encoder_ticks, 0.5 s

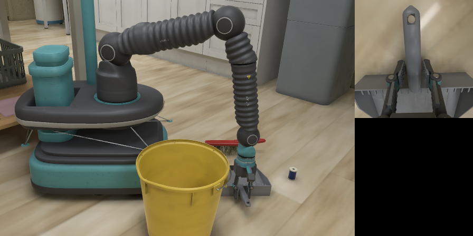R joints 23 67 103 -31 10 97, 528 -221 36, 0 -9 -100, -100 -1 0, 33. Torso joints 50. Camera 205 -1216 798, 7 91 -42, 100 -6 4
2310,2807,3216,1698,2158,3149,33,50

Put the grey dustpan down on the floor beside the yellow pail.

2311,2799,3222,1714,2160,3134,60,51
